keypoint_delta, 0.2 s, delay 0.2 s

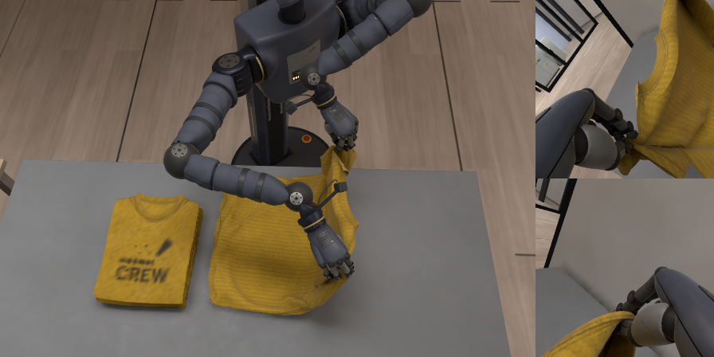R 155 1106 342, 38 86 -33, 32 -46 -83, 0, tips 16 39 125, 23 50 125, 8 49 126, -12 47 122, -28 49 109. L 160 1106 701, 10 99 -10, -66 14 74, 0, tips 12 -44 122, 24 -52 126, 4 -56 125, -12 -49 122, -28 -50 109. Base. Camera 2179, -3 88 48, 100 4 0

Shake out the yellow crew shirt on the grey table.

R456500494497500496496500495t504535483i496480491m497490494l500501500 L477499493500500498498500496t507474487i496517492m501507497r500499500 B500500531
